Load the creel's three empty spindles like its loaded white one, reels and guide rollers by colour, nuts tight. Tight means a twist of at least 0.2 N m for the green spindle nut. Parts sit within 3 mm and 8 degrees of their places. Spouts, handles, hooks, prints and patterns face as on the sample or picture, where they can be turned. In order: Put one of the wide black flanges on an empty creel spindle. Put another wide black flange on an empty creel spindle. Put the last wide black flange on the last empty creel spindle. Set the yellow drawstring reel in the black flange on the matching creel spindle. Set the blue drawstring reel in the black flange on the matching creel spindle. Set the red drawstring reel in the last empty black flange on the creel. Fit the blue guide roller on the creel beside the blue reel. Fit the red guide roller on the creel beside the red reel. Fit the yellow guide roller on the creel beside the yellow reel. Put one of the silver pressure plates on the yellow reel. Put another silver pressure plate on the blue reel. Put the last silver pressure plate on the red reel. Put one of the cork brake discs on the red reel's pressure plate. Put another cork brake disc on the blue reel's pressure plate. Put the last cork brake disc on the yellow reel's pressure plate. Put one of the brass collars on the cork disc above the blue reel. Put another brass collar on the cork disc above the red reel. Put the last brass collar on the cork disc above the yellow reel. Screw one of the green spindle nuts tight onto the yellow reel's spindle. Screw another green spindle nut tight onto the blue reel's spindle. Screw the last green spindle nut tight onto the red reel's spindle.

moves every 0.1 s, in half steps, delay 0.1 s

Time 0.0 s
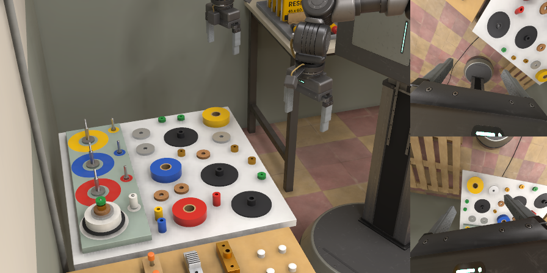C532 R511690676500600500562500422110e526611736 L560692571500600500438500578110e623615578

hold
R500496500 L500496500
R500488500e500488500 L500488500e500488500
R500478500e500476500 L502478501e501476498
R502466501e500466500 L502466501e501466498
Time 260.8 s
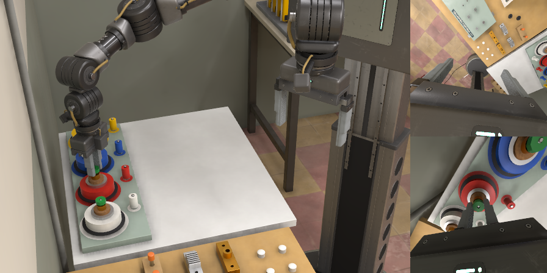C532 R422735577500600500556500583024e456644622 L546643479500600500419500559110e605566503

R500502500502610501500
R500502500500610500500
R500502500500610500500
R502502501500610500500
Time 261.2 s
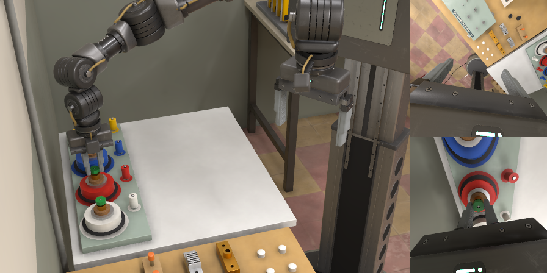C532 R422735577500600500597500526024e457646622 L546643480500600500419500559110e605566503

R502502501500610500500
R502502501500608500500
R502502501500608500500
R502502501500610500500
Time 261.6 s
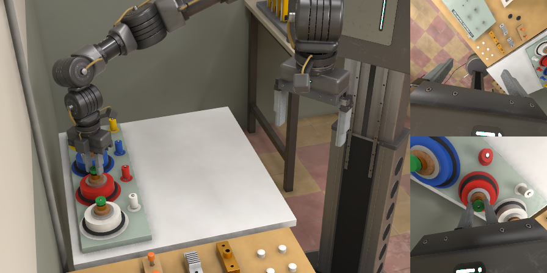C532 R422735578500600500580500440024e458650622 L546643479500600500419500559110e605566503

R502502501500612500500
R502502501500610500500
R502502501500602500500
R502502501500564500500
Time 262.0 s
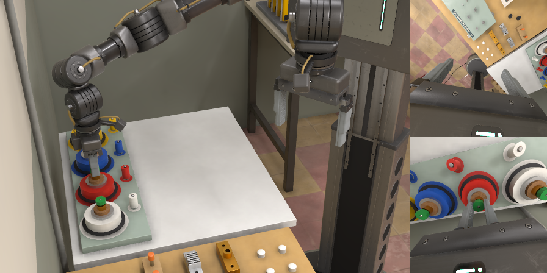C532 R422735578500600500511500401024e459652622 L546643480500600500419500559110e605566503

R503502499500524500500
hold
hold
R500500500
hold
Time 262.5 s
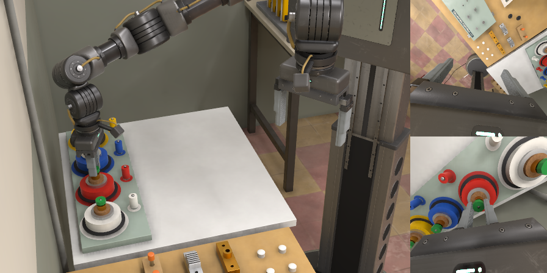C532 R422735578500600500492500400024e459652622 L546643480500600500419500559110e605566503

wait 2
R502500501500498500510
R503502499500488500509
R503502499501450498500
R502500501500414500500
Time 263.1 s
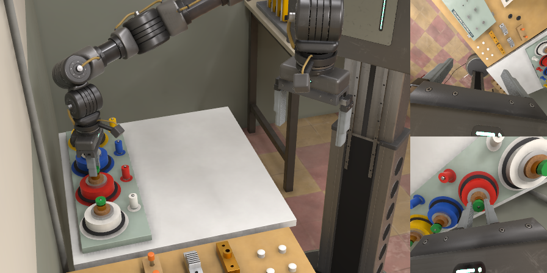C532 R422735578500600500501500400034e459652622 L546643480500600500419500559110e605566503

R500498500500396500500
R500498500500392500500
R500498500500392500500
R499500502500394500500
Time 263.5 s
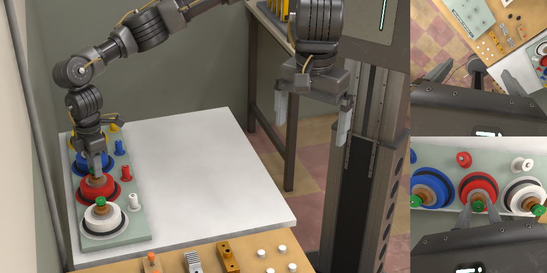C532 R422735577500600500570500429033e459650622 L546643479500600500419500559110e605565503

R500500500500392500500
R501498498500392500500
R500500500500392500500
R500500500498392499500
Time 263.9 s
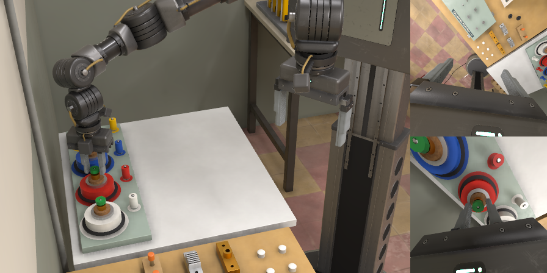C532 R422735577500600500600500502033e458648622 L546643479500600500419500559110e605566503

R500498500498392499500
R502498501500392500500
R500500500500394500500
R500500500500394500500
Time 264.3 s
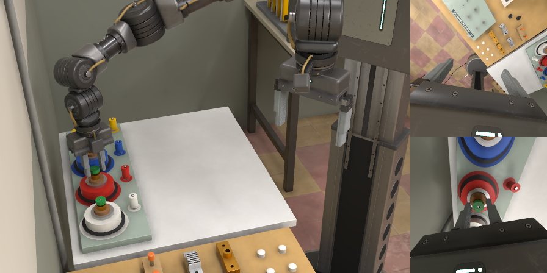C532 R422735577500600500575500567033e457646622 L546643479500600500419500559110e605566503

R500500500500392500500
R500498500500392500500
R500500500500394500500
R500500500500394500500e496478498
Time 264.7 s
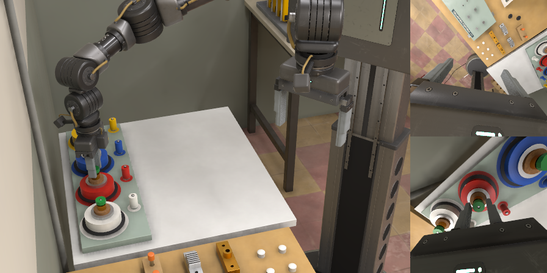C532 R422735577500600500494500600033e456642621 L546643479500600500419500559110e605566503

R502500501500392500500
R500498500498394499500
R500498500498392499500
R500500500500392500500
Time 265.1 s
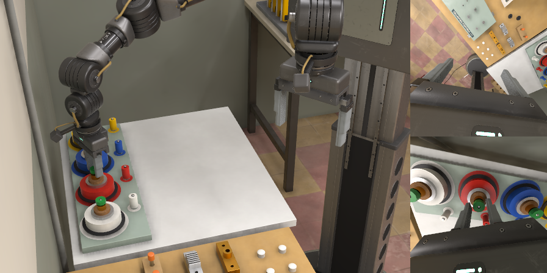C532 R422735577500600500424500564033e455638621 L546643479500600500419500559110e605565503

R500500500500392500500
R500500500500392500500
R500498500500392500500
R500498500500392500500
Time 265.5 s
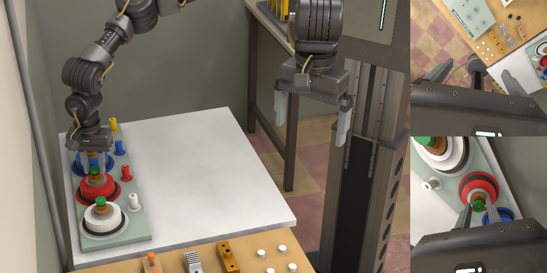C532 R422735577500600500401500488033e455634619 L546643479500600500419500559110e605565503

R500498500498394499500
R500500500500400500500
R500500500500438500500
R500500500500478500500
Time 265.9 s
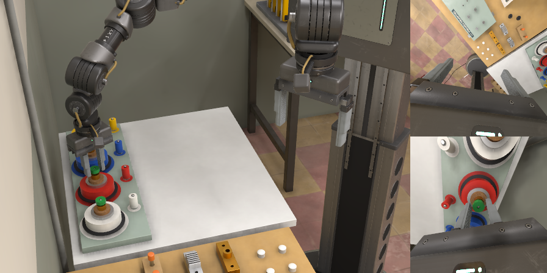C532 R422735578500600500435500424033e455631618 L546643480500600500419500559110e605565503

hold
hold
R502500501500504500479
R502500501500514500500
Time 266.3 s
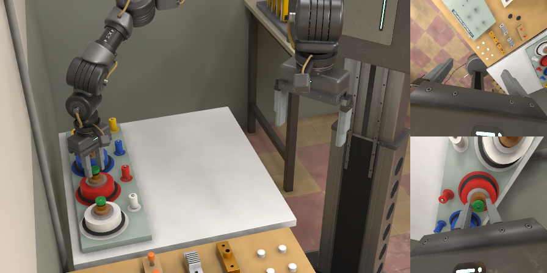C532 R422735578500600500438500422033e455631618 L546643479500600500419500559110e605565503

R500498500500550500500
R500498500500586500500
R500498500500604500500
R502498501500606500500
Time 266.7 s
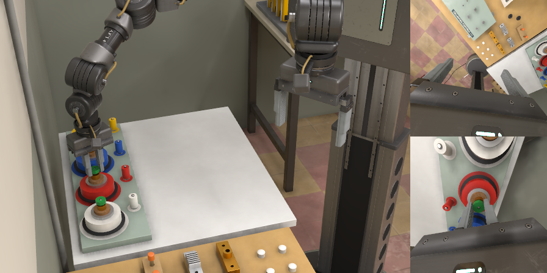C532 R422735577500600500410500457024e455634619 L546643479500600500419500559110e605565503

R502498501500608500500
R502498501500610500500
R502498501500608500500
R502498501500608500500
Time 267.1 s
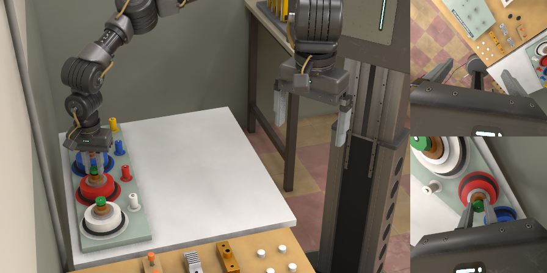C532 R422735577500600500407500536024e455638621 L546643479500600500419500559110e605565503

R502498501500608500500
R502498501500608500500
R502498501500608500500
R503498499502608501500
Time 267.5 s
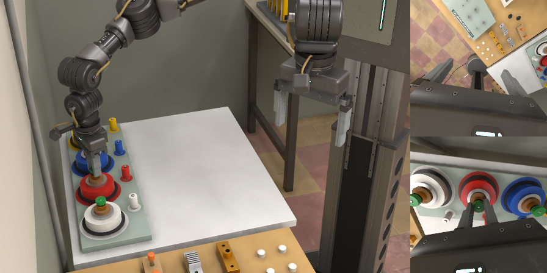C532 R422735577500600500461500592024e456642622 L546643479500600500419500559110e605565503

R503498499502608501500
R503498499500608500500
R503498499500608500500
R503498499500608500500
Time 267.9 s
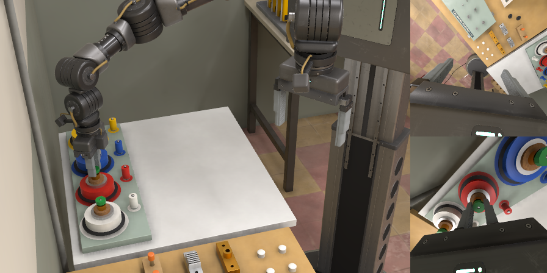C532 R422735578500600500541500591024e457645622 L546643479500600500419500559110e605565503

R503498499500606500500
R503498499500608500500
R503498499500608500500
R503498499500608500500
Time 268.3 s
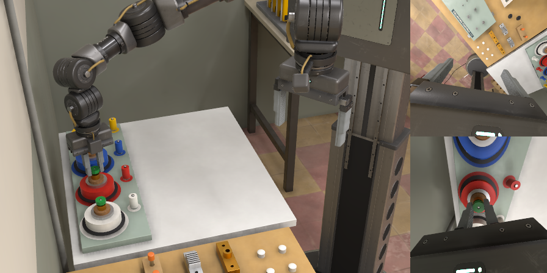C532 R422735578500600500594500534024e458648622 L546643480500600500419500559110e605565503

R503498499500608500500
R503498499500608500500
R503498499500608500500
R501498498502608501500
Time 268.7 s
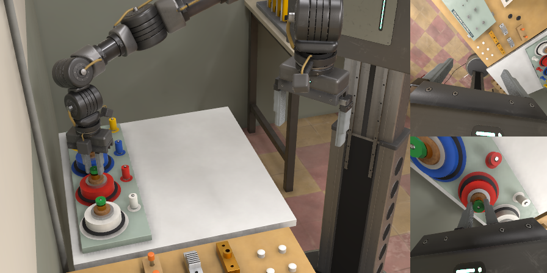C532 R422735578500600500590500456024e459650622 L546643479500600500419500559110e605565503

R501498498502608501500
R501498498500608500500
R501498498499608502500
R501498498500600500500
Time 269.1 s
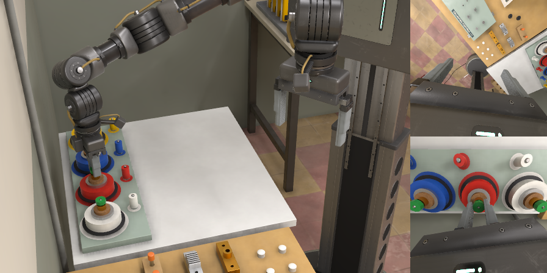C532 R422735578500600500530500404024e460653622 L546643479500600500419500559110e605565503

R501498498500562500500
R500498500500524500500
hold
hold
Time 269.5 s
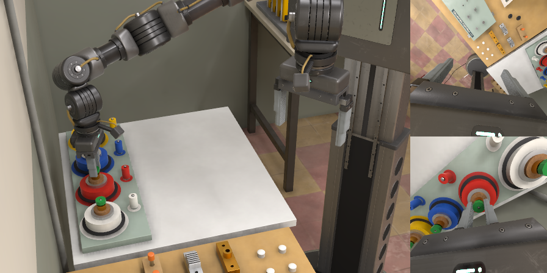C532 R422735578500600500491500400024e460653621 L546643480500600500419500559110e605565503

R500498500500496500510
R500498500500486500509
R500498500500450500500
R502498501500414500500
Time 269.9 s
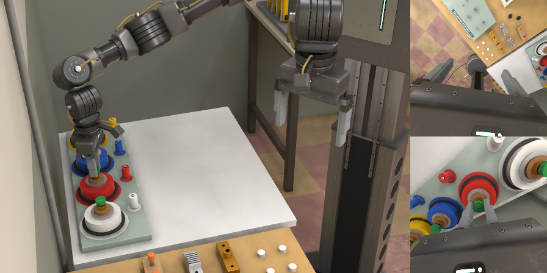C532 R422735578500600500500500400033e460653621 L546643479500600500419500559110e605565503

R502498501500396500500e493484505
R502500501500394500500
R500498500500392500500
R500500500500392500500
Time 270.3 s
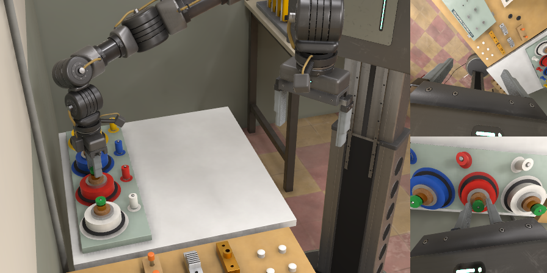C532 R422735577500600500562500422033e459650622 L546643479500600500419500559110e605566503

R500498500500392500500
R502498501500392500500
R500500500500392500500
R500500500500390500500
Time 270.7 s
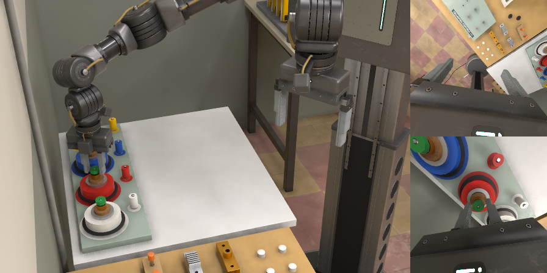C532 R422735578500600500600500501033e458648622 L546643479500600500419500559110e605566503

R500498500500390500500
R500500500500392500500
R500498500498394499500
R502498501501392498500
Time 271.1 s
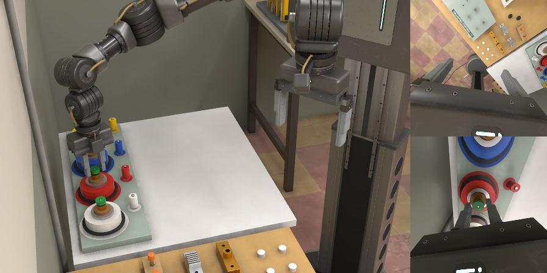C532 R422735577500600500575500566033e457646622 L546643479500600500419500559110e605566503

R500500500500392500500
R500500500500392500500
R499500502500392500500
R500498500498392499500
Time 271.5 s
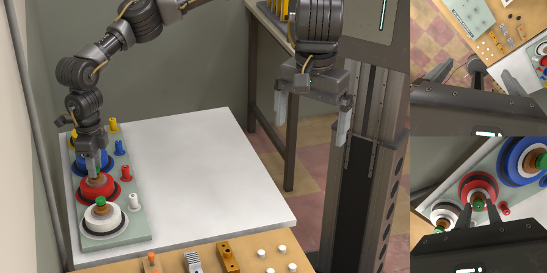C532 R422735578500600500504500600033e456643622 L546643479500600500419500559110e605566503

R500498500500392500500
R500498500500392500500
R503500499500390500500
R501500498500392500500e497476496
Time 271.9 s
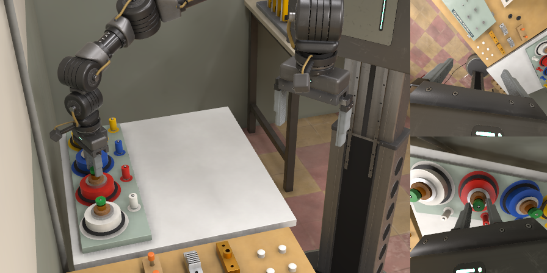C532 R422735578500600500423500564033e455639621 L546643480500600500419500559110e605566503

R500500500500394500500
R500498500498394499500
R500498500499392497500
R500498500500392500500
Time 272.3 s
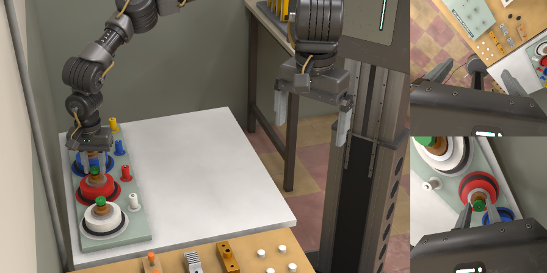C532 R422735578500600500401500489033e455634620 L546643479500600500419500559110e605565503

R500498500500392500500
R500500500500400500500
R500500500500436500500
hold
